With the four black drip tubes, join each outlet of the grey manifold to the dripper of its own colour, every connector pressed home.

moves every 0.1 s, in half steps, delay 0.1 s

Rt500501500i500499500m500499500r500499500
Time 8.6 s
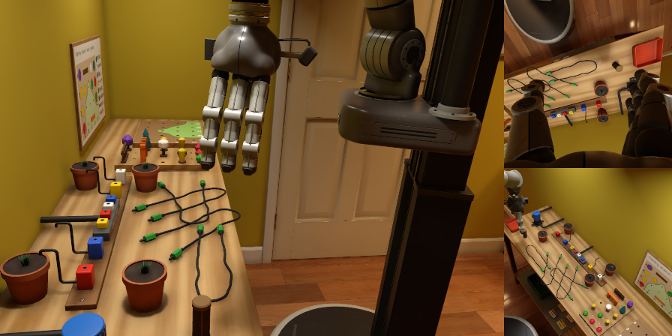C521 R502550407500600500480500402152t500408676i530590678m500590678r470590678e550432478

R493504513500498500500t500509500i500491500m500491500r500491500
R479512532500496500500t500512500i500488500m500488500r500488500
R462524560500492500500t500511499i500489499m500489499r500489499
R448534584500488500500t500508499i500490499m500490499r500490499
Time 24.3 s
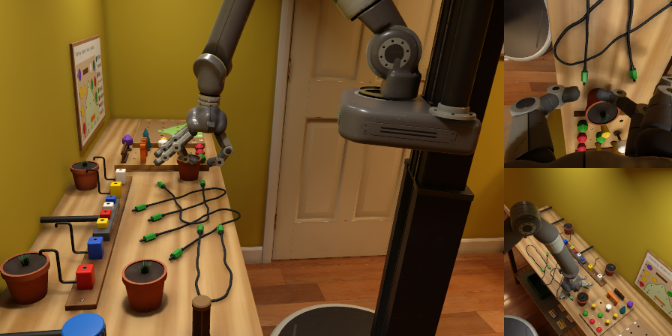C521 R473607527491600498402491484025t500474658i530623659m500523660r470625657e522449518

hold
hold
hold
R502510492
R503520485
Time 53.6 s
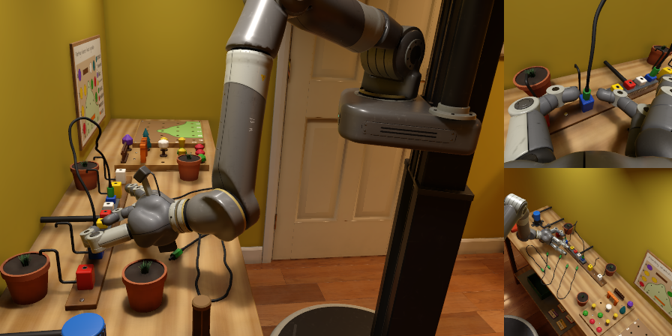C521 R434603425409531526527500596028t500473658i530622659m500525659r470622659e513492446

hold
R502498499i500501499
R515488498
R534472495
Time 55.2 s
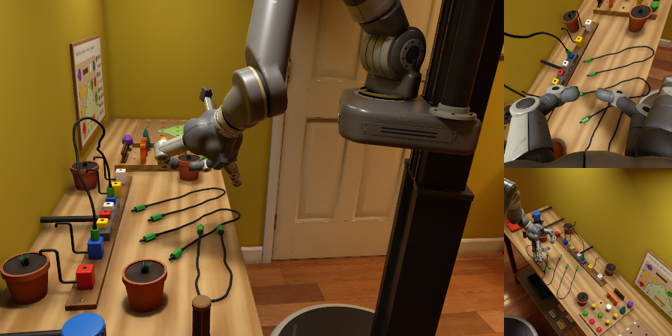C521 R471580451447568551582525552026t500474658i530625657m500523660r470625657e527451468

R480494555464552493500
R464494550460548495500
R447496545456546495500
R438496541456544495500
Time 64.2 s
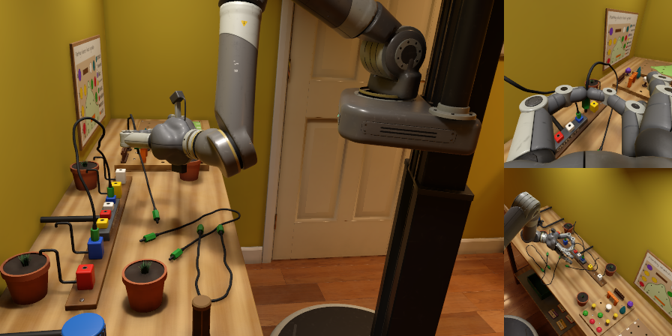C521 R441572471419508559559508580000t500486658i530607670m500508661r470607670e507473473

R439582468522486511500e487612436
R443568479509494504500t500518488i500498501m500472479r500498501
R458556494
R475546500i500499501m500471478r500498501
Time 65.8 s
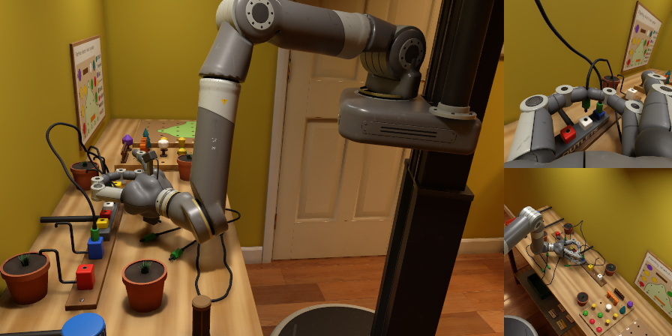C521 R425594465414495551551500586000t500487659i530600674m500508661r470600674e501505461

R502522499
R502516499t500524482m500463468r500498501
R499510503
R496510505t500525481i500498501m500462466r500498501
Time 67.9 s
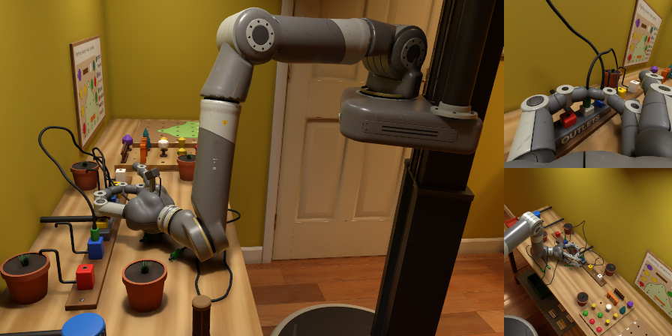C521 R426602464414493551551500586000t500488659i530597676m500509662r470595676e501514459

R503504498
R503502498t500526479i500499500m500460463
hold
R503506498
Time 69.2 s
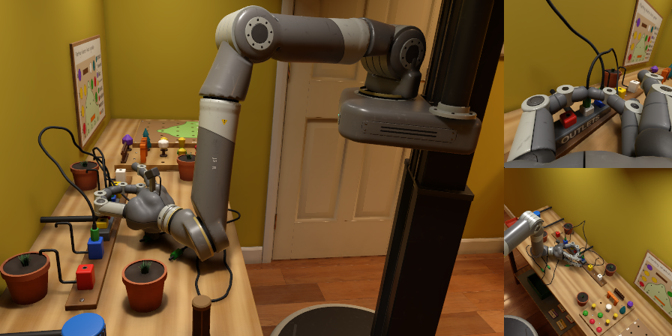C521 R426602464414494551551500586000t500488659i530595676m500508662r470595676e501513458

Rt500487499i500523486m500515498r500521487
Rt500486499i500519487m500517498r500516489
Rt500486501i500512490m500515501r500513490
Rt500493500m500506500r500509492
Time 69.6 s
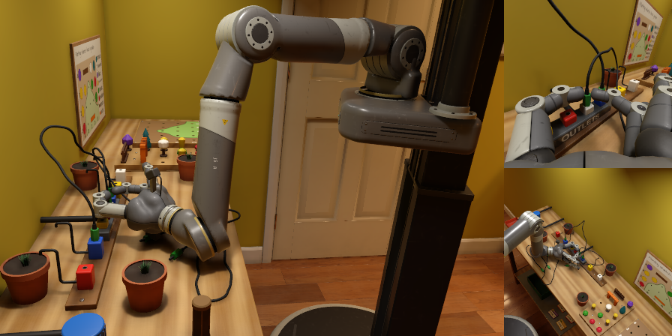C521 R427602464414494551551500586009t500482658i530616664m500515659r470613666e501513458

Rt500499500m500501501
hold
hold
Rm500499500
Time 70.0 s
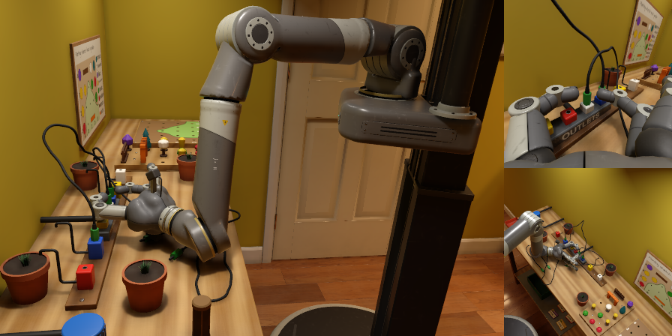C521 R427603464414494551551500586028t500473658i530624657m500525660r470624658e501513458

hold
R505494497
R522482490
R542462488
R559436495e520430482
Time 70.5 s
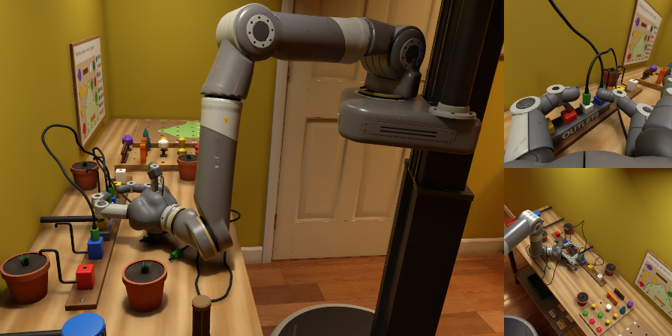C521 R429601463414495551551500586026t500474658i530625657m500524660r470625657e502511457

R572424506497502495500e522404494
R584432515488504479500e520380523
R589446524481504467500e514370561
R585462526476504456500e512372594
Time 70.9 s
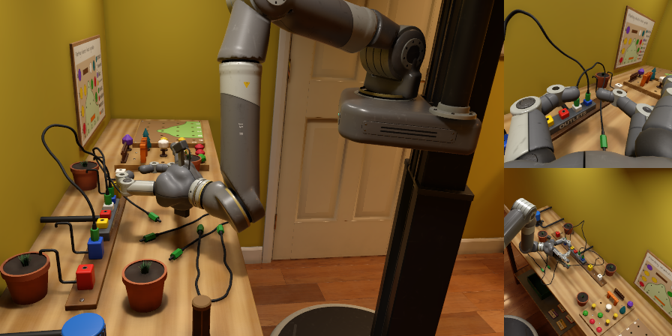C521 R445587463414503551551500586026t500474658i530625657m500524660r470625657e506490457

R578476525472504449500e514380616
R568482519471504448500e521394623
R557486516472504449500e527410627
R540494514472504449500e529430626
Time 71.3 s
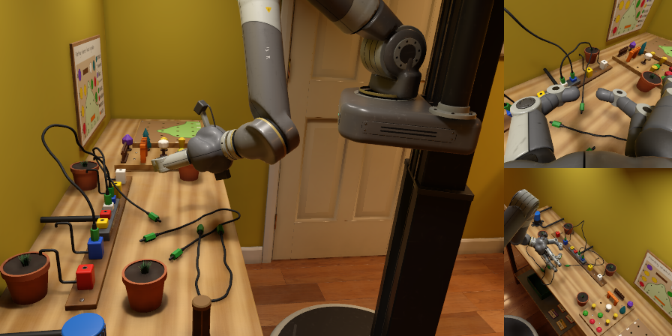C521 R462582468424543548553499585026t500474658i530625657m500524660r470625656e510464480

R526500513473504451500e529450621
R508506509473504451500e523472615
R490510506474502453500e511494610
R471516502475502455500e495518601
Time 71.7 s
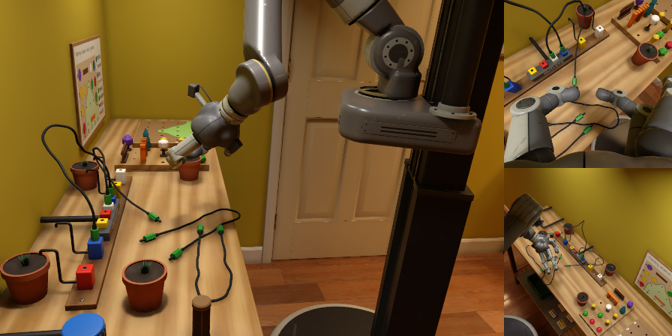C521 R469582470447576538555497584026t500474658i530625657m500524660r470625656e516453505

R459522500475502455500e481544593
R444532499474502453500e466570588
R436544499471504452500e453596576
R438564500474504457500e446614555
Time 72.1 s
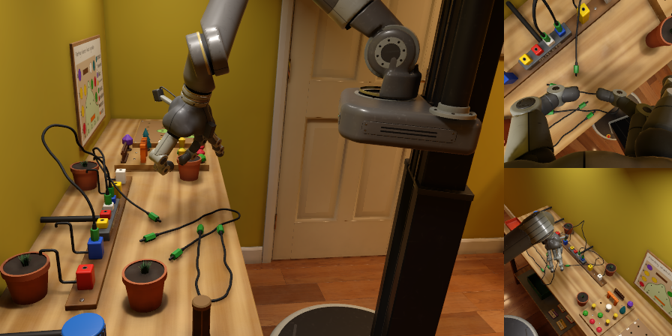C521 R464586470473593525555494584026t500474658i530625657m500524660r470625656e512462525

R447580500479502463500e447620532
R468574500487502477500e462592514
R488556500
R500528500498500501500
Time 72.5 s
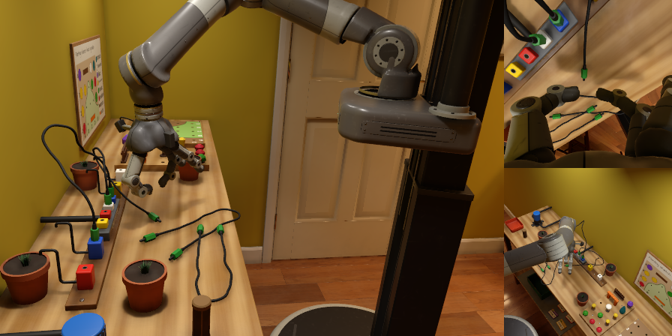C521 R452603469505600508554491583026t500474658i530625657m500524660r470625656e501485532

R503510501
hold
hold
hold
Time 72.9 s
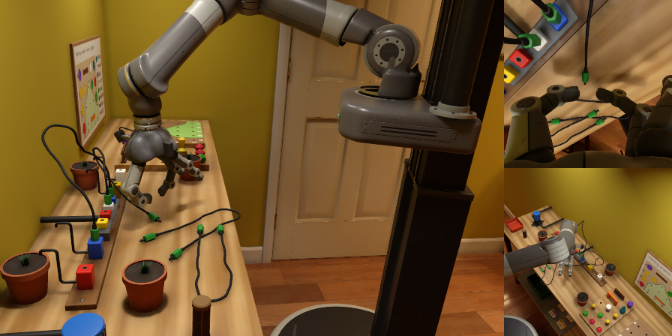C521 R452607470505600507554491583026t500474658i530625657m500524660r470625656e500488532

R490512506504500507500
R481528511508500514500
R481542511508500514500
R483550510509498511500
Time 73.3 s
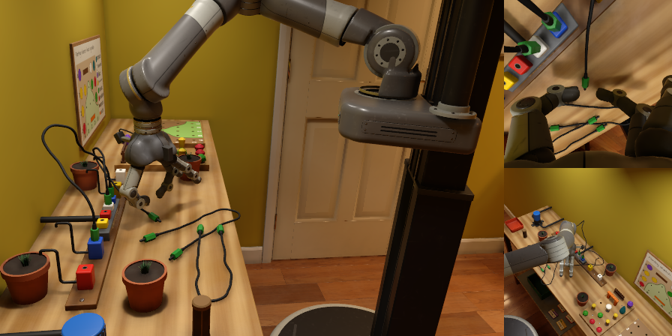C521 R450610471500600510555492583026t500474658i530625657m500524660r470625656e500488531

R490544506505500509500
R497530502e494520497
R501514502501500502500
hold
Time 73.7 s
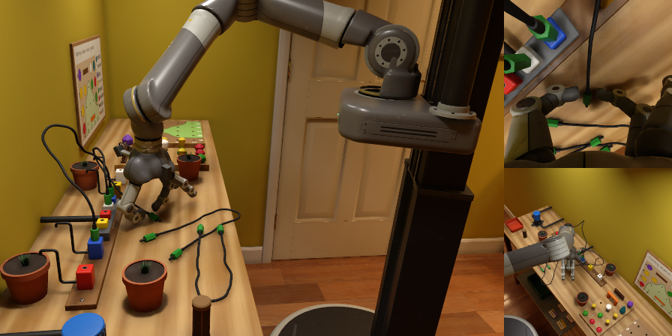C521 R447619472494599514555492583026t500474658i530625657m500524660r470625656e497493528

hold
R502500499
hold
R500500500
Rt500504500m500496500
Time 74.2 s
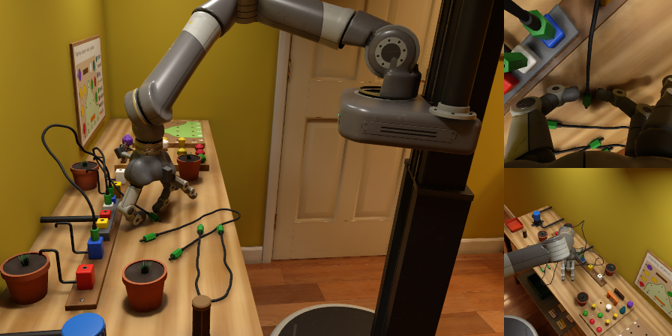C521 R447620472494599514555492583026t500474658i530625657m500524660r470625656e497493528

Rt500505500m500495500
Rm500495500
Rt500504500m500495500
Rt500503500m500495500
R500500500t500503500m500495500
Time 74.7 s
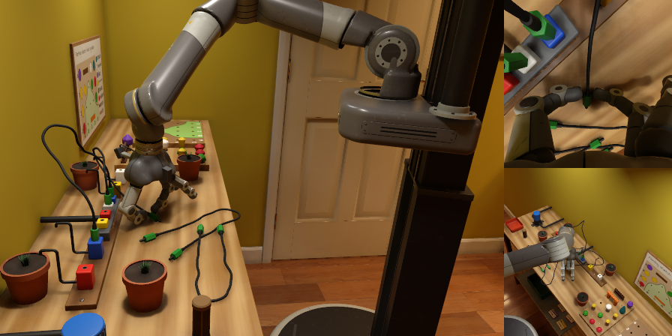C521 R447620472494599514555492583017t500478658i530625657m500519660r470625656e497493528

Rt500504500m500495500
Rt500504500m500495500
Rt500504500m500495500
Rt500504500m500495500
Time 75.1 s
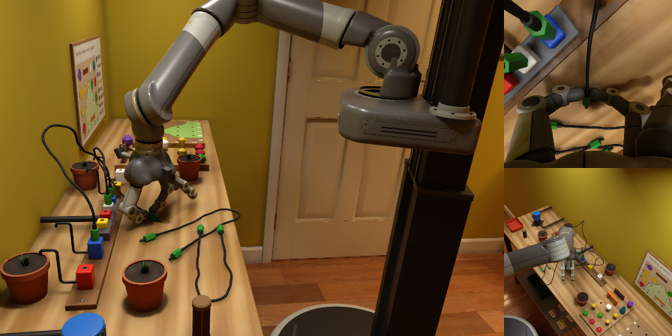C521 R447620472494599514555492583007t500482658i530625657m500513660r470625656e497493528

Rt500505499m500495499
Rt500501498i500499501m500497498r500499501
Rt500501498i500496504m500496497r500496504
R500498500t500501498i500493506m500495496r500493506
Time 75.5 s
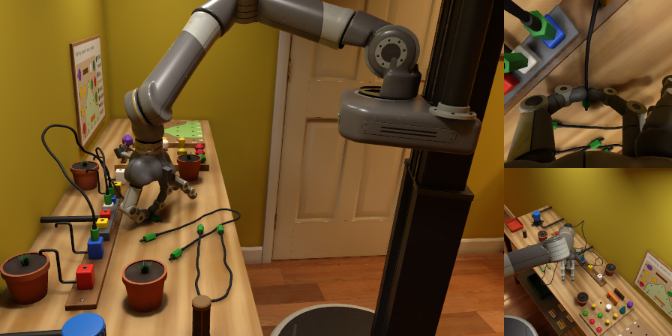C521 R447620472494599514555492583000t500485659i530625657m500509661r470625656e497493528

R500494500t500504498i500492506m500493497r500493506
Rt500505498i500492506r500492506
Ri500492506r500492506
Ri500492505m500493496r500492506
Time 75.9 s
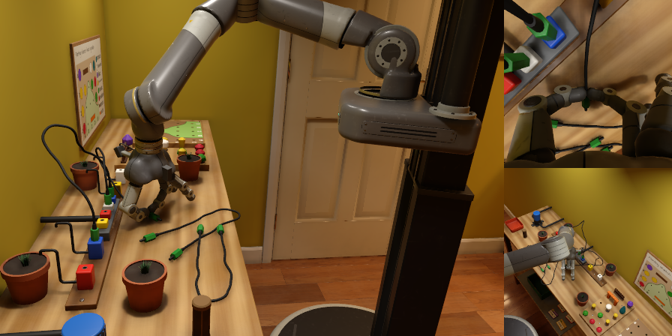C521 R447619472494599514555492583000t500485658i530616663m500508660r470617663e498493528

Ri500492505r500492505
R500496500t500505497i500492505m500491494r500492505
R500474500t500507496i500494504m500489493r500493504
R502446503501500502500t500508496m500488492
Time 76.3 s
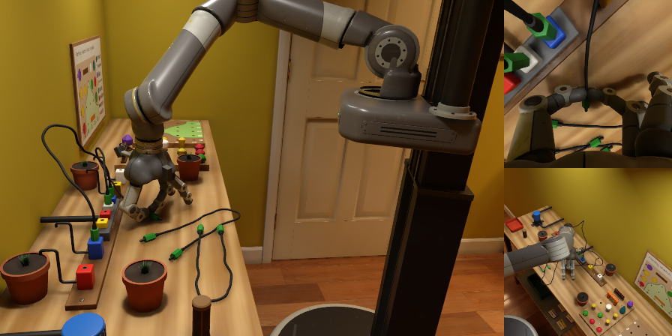C521 R447619472494599514555492583000t500485658i530607670m500508660r470607670e498493528

R508416514508500509500i500499501m500487492r500498501e527430508
R516396528514500517500t500508496i500501499r500501500e540408505
R525400548524502530500t500509495i500502499m500486491r500502499e551396497
R531414563531504542500i500503498m500485491r500503498e555394476
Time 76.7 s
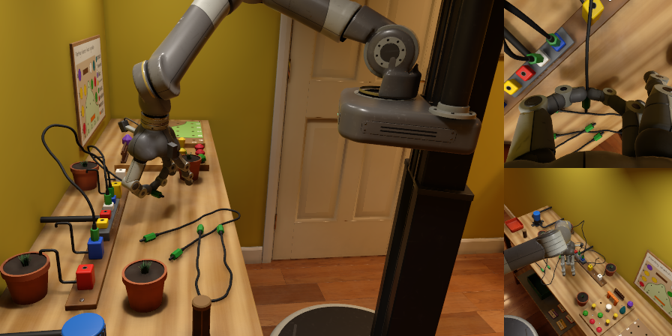C521 R449602476486597520556491583000t500486658i530604672m500508660r470604672e504478529

R530434570535504547500t500510494i500504498m500484490r500503498e548406455
R526448570536504548500m500483489r500503498e533432440
R510462568536504548500t500511494i500503498r500503498e512464436
R492470568537502550500m500482488e491496434
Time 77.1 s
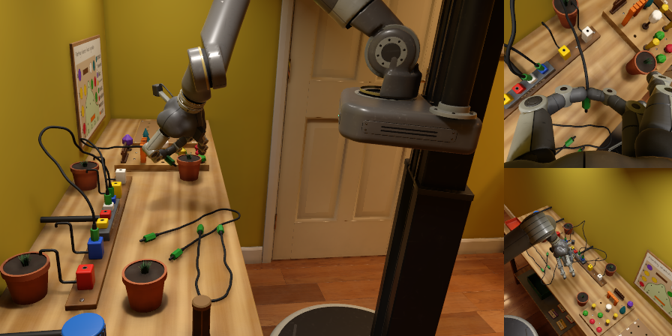C521 R454586491457580542561491579000t500486658i530608670m500508660r470607670e514458522

R472480568538502552500t500512493m500481488e469528432
R455490567537502555500e449558430
R434498562538502556500t500513492m500480486e436588430
R417506560538500556500i500499501m500479486r500499501e432612432
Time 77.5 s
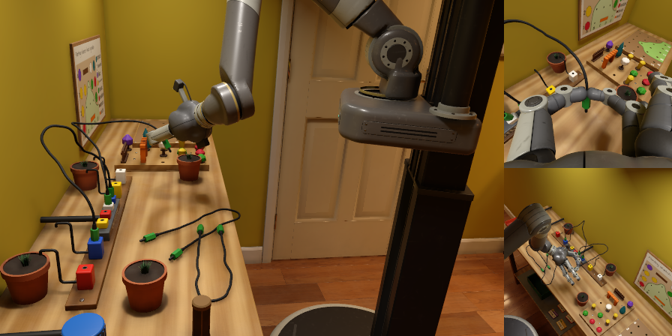C521 R450580505435549559564494576000t500486658i530609669m500508661r470609669e509462509

R402518550536498551500t500514492m500478485e437626441
R395528538531498542500e447632459
R408544520519500526500t500515491i500498501m500477484r500498501e462614478
R432556501507500512500t500515490m500476483e475594489
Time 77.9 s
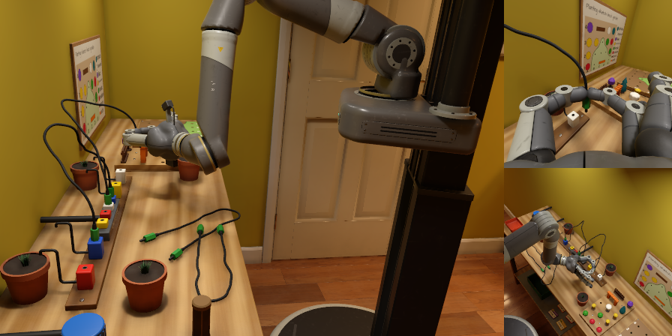C521 R428582518425500566566500575000t500487658i530608669m500508661r470608669e496487498

R458550494502498503500m500475482r500498501
R479542496
R492526498t500516489i500499501m500474481r500499501
R497512499
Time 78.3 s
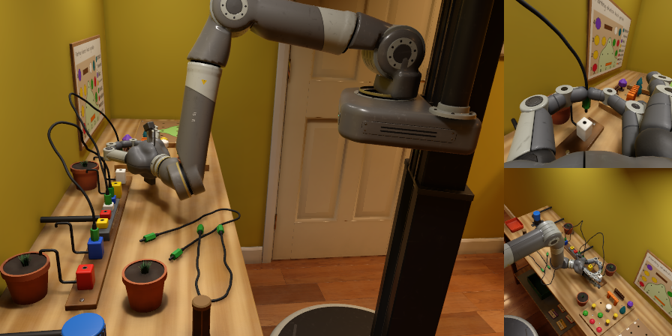C521 R417592518425494566566501575000t500487658i530607670m500508661r470606670e492503496

Rt500517489i500498501m500472480r500498501
hold
Rt500518488i500498501m500471478r500498501
hold
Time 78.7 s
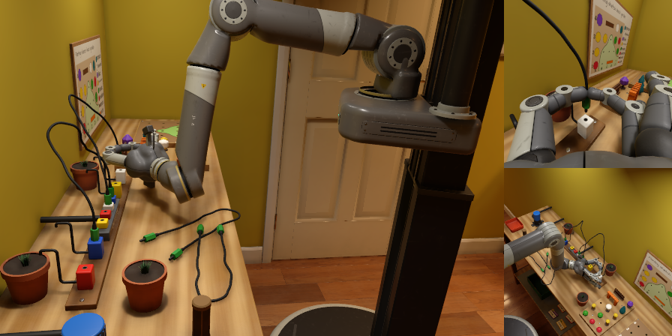C521 R417594518425495565565500576000t500487659i530604671m500508661r470604672e492504496

Rt500519486i500498501m500470476r500498501
R502510499
R503522498t500520486i500498501m500469475r500498501
R502522499
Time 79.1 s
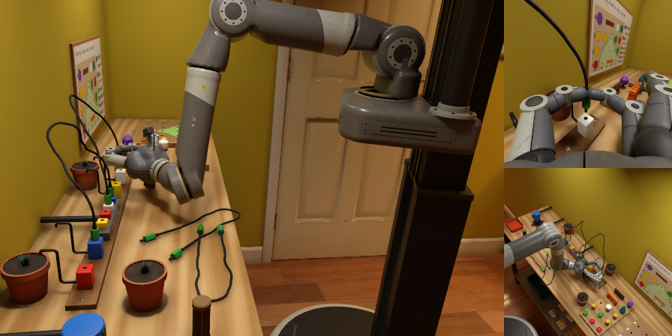C521 R417594518424495565565500576000t500487659i530603672m500508661r470603672e492505496

R500514500t500521485i500498501m500468474r500498501
R499510503
R497510504t500522484i500498501m500467472r500498501
R499512503
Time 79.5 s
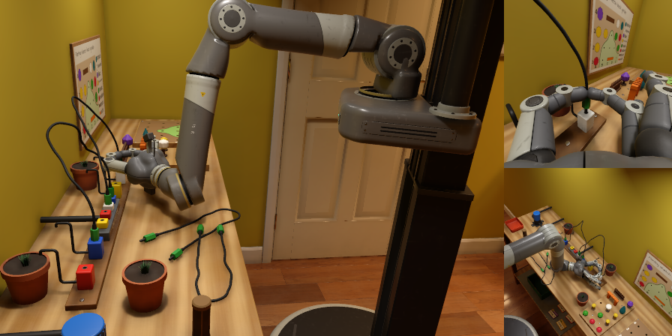C521 R417599518424495565565500576000t500487658i530601673m500508661r470601673e491508495

R502512499i500498501m500465471r500498501
R504508495
R506508494t500523483i500498501m500464470r500498501
R506506494t500524482i500498501m500464468r500498501
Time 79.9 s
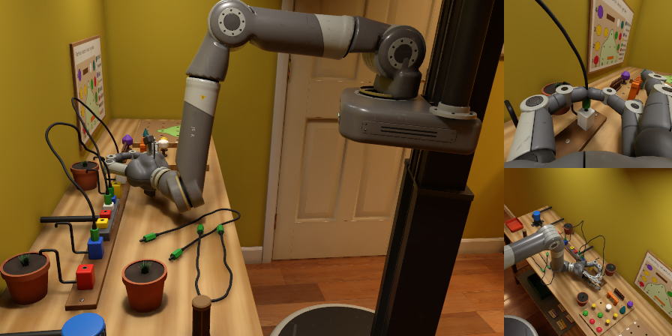C521 R417600518424494565565500576000t500487659i530599674m500508662r470599674e491510495

hold
Rt500525481i500498501m500462466r500498501
hold
R503504498t500526480i500498501m500461465r500498501
R504512495
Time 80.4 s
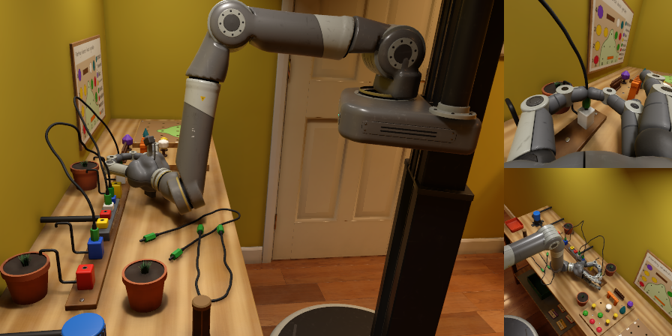C521 R418600517424494565565500576000t500487659i530597675m500508662r470597675e491510494

R506520494t500526479i500498501m500461463r500498501
R507526496e498522501
R505530497e498520505
R505528497
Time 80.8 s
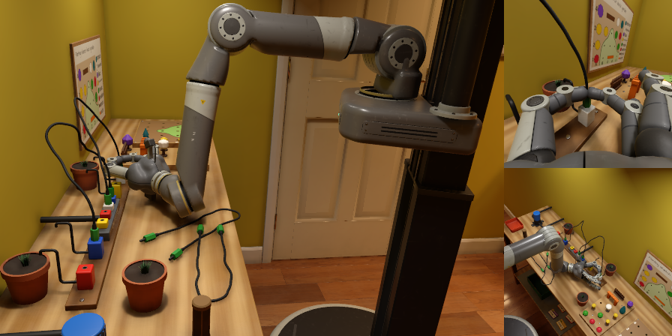C521 R418601517425493565565500576000t500487659i530596676m500508662r470596676e491512494

R503526498
R503518498
R505508497
R505502497
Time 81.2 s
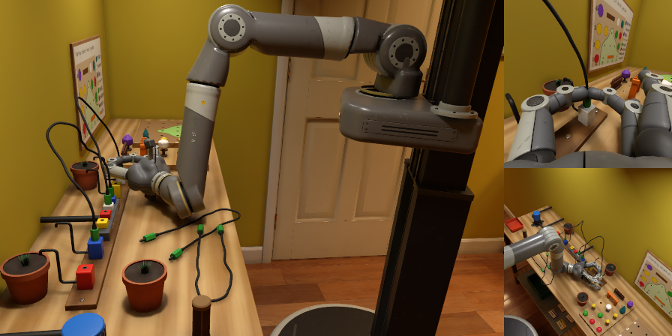C521 R418602517424493565565501576000t500488659i530596676m500508662r470595676e491513494

R503498498
R503500498
R503502498
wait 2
R500500500500500500500
hold
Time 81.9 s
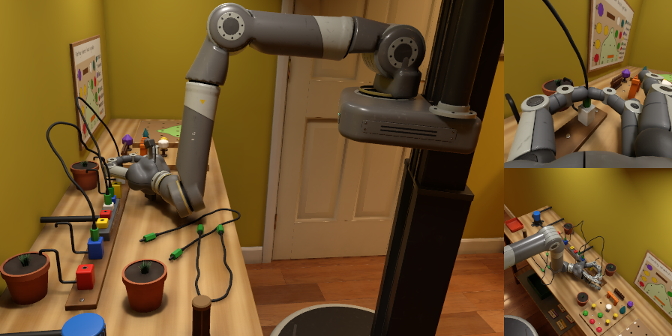C521 R418602517424494565565500576000t500488659i530596676m500508662r470595676e491512494

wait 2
R502500499t500525480m500461465
R503502498499500498500t500515488i500509495m500475478r500509495
R505502497t500497496i500517491m500499493r500520488
Rt500487499i500526483m500514497r500522486
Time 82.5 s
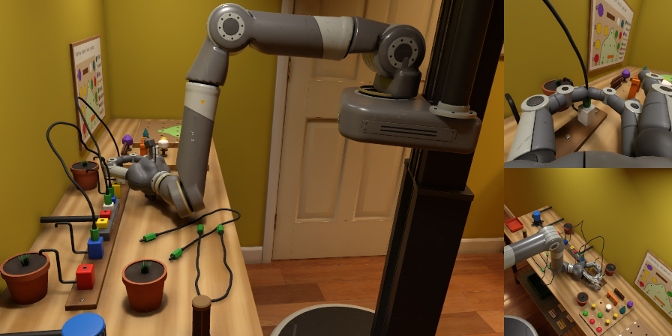C521 R418602517424494565565500576000t500487659i530597675m500508662r470597675e491512494

Rt500486500i500519487m500517498r500516489
Rt500487501i500513489m500516501r500511492
R500500500t500494500m500507501r500507494
Rt500498500m500501501r500506495
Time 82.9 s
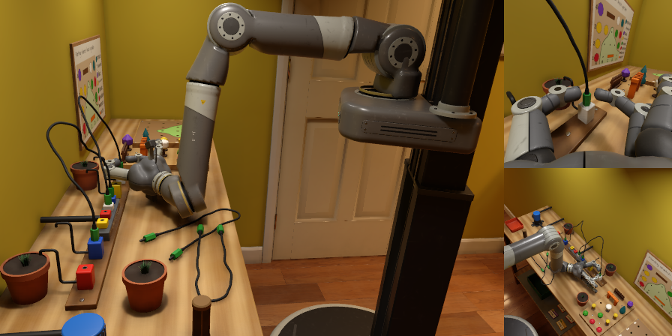C521 R418602517424494565565500576024t500475658i530621660m500523659r470619661e491512494

Rt500501500i500502499
Rt500501500
Rr500501500
hold
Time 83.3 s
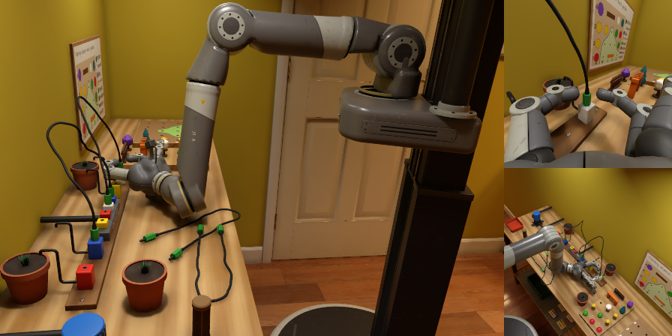C521 R418602517424494565565500576026t500474658i530626656m500524660r470624657e491512494

R505496497
R518482488
R536464482
R556440489
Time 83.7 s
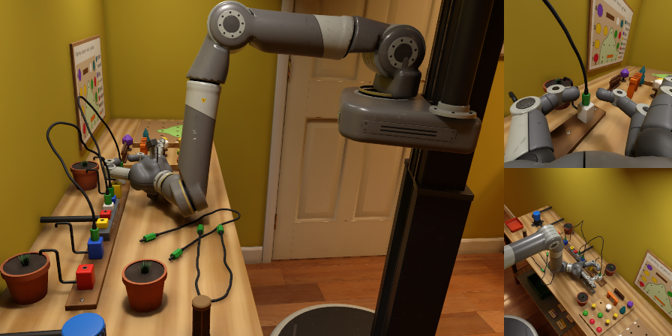C521 R420601516424494565565500576026t500474658i530625657m500524660r470625657e491510493

R572426498502502495500e516412496
R582432500507502480500e521404509
R580450492512500464500e525408516
R567470481517498452500e526420522
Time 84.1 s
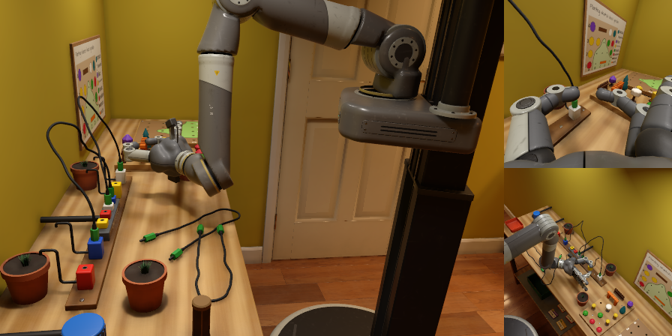C521 R435587514424499565565494576026t500474658i530625657m500524660r470625657e495492492

R553482472521496447500e525432528
R545490470520492445500e526440534
R542492469518490446500e526444534
R541492470516486447500e528446537
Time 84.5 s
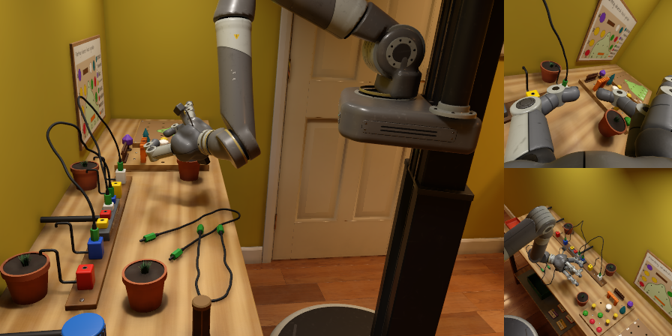C521 R448582508425520563552460575026t500474658i530625657m500524660r470625657e500475498

R541492470515484448500e530448538
R541492470515482448500e533450539
R539492471514478451500e533454539
R539494471512476452500e533456539
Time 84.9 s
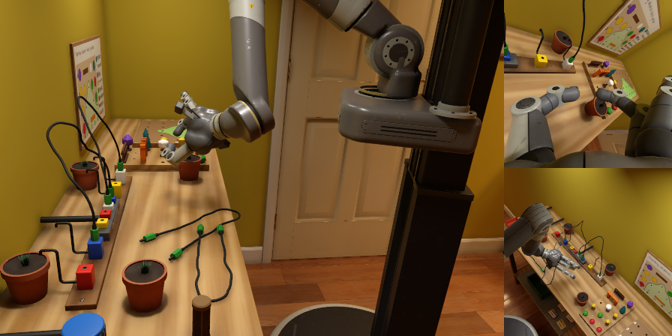C521 R458581501430542558522436573026t500474658i530625657m500524660r470625657e507464506

R537494472512474452500e535460538
R537492472511472455500e536462540
R536494471508470457500e536468540
R534494470508470457500e533472539
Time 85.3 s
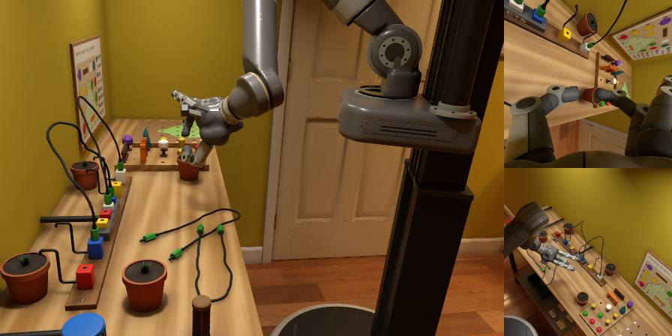C521 R466580494438561549483428567026t500474658i530625657m500524660r470625657e515455514

R531494469507468459500
R530496467505464460500
R529496466504464461500
R526498465502462462500e515498544
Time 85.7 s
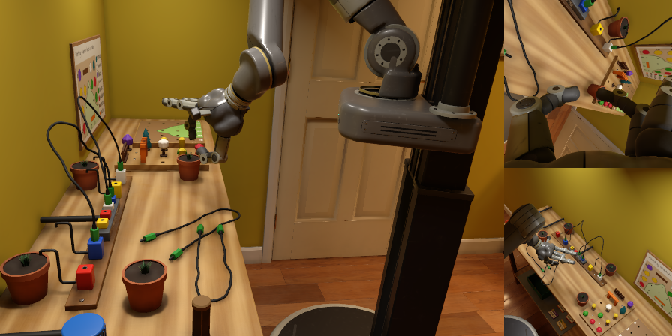C521 R474579487448576539445436553026t500474658i530625657m500524660r470625657e521450521

R523498464501460465500e508508548
R523498464499460466500e506514547
R524500461498456464500e500522548
R523500460497454465500e494530551
